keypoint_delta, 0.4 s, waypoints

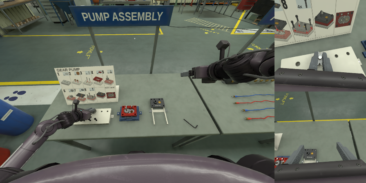R 280 308 359, -8 71 70, 99 0 12, 92. L -336 614 317, 17 72 67, 97 0 -24, 11. Base. Camera 675, 0 78 62, 100 0 0

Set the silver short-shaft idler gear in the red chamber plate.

R500500500 L502479500489500503511500498 B500500500
